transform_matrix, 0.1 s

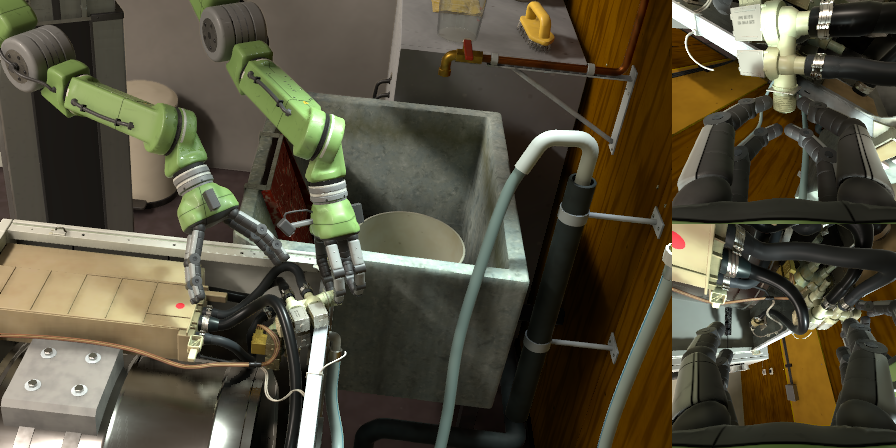R 718 93 884, 72 19 -67, -11 98 16, 126, tips 18 -74 147, 18 74 147, -18 74 147, -18 -74 147. L 773 257 847, 46 4 -89, -88 18 -45, 26, tips 18 22 147, 18 -21 147, -18 -9 146, -18 8 146. Camera 1746 -336 1764, -71 41 -57, 45 89 8
right matrix: -0.686 -0.113 0.719 0.718 0.038 0.981 0.190 0.093 -0.726 0.157 -0.669 0.884; gripper: 0.126; thumb: 0.018 -0.074 0.147; index: 0.018 0.074 0.147; middle: -0.018 0.074 0.147; ring: -0.018 -0.074 0.147
left matrix: -0.140 -0.876 0.462 0.773 -0.984 0.176 0.036 0.257 -0.113 -0.450 -0.886 0.847; gripper: 0.026; thumb: 0.018 0.022 0.147; index: 0.018 -0.021 0.147; middle: -0.018 -0.009 0.146; ring: -0.018 0.008 0.146

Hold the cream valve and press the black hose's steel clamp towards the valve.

right matrix: -0.686 -0.112 0.718 0.707 0.037 0.981 0.189 0.088 -0.726 0.156 -0.670 0.909
left matrix: -0.140 -0.876 0.462 0.767 -0.984 0.176 0.037 0.257 -0.114 -0.450 -0.886 0.858; gripper: 0.039; thumb: 0.018 0.028 0.147; index: 0.018 -0.026 0.147; middle: -0.018 -0.024 0.147; ring: -0.018 0.024 0.147
